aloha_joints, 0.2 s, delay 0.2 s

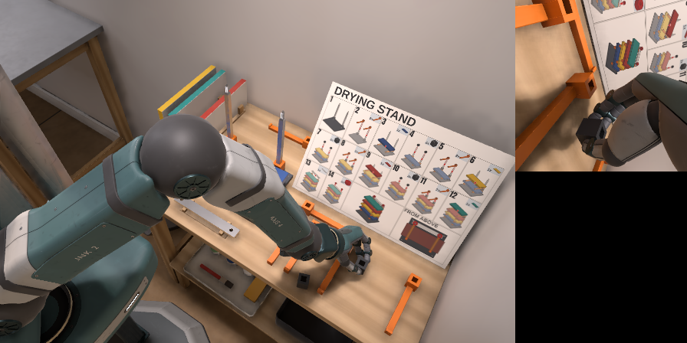R joints -52 50 106 -25 -51, 458 475 38, 59 -1 -81, 0 100 -1, 19, tips 14 29 124, 24 62 126, 7 63 125. Torso joints 612. Base. Camera 468 24 874, -33 51 -79, 84 55 1
[-0.901, 0.875, 1.846, -0.443, -0.884, 0.20, 0.014, 0.029, 0.124, 0.024, 0.062, 0.126, 0.007, 0.063, 0.125, 0.612, 0.000, 0.000, 0.000]

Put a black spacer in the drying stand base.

[-0.898, 0.771, 1.805, -0.297, -0.880, 0.05, 0.017, 0.049, 0.117, 0.022, 0.050, 0.122, 0.006, 0.053, 0.121, 0.612, 0.000, 0.000, 0.000]
